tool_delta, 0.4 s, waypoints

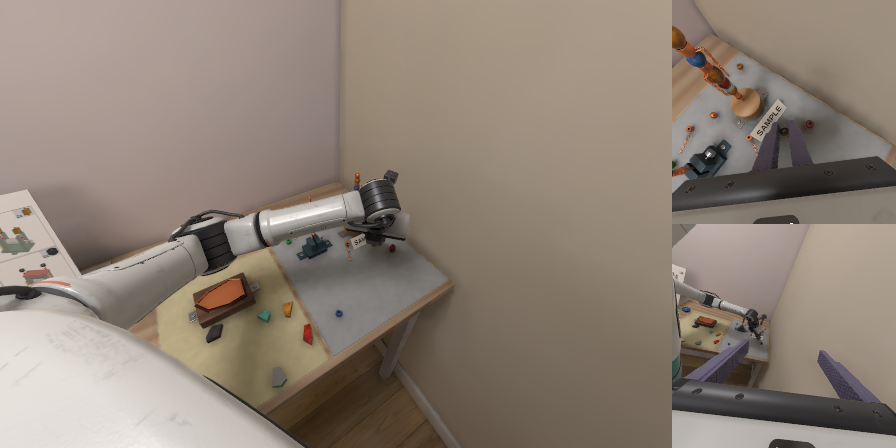R 393 32 -53, -27 34 90, 89 -26 37, 128. L 105 479 459, 12 87 49, 97 0 -25, 17. Base. Head 28 43. Camera 520, 0 68 74, 100 0 0

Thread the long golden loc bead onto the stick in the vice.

R500500499 L523454434500500499497 B500500500
